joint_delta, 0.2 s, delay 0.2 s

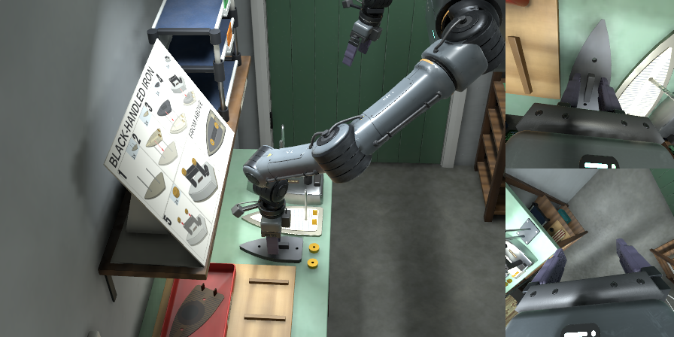R joints 0 100 -48 142 -31 -37 -34, 245 -370 1021, 27 0 -96, -47 -87 -13, 94. L joints 60 33 -103 72 -55 -15 -55, 462 241 827, 0 0 -100, -4 -100 0, 35. Torso joints 673. Base. Camera 325 1468 2178, 11 -74 -66, -99 -9 -6

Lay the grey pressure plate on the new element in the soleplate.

L500500500500500500500465
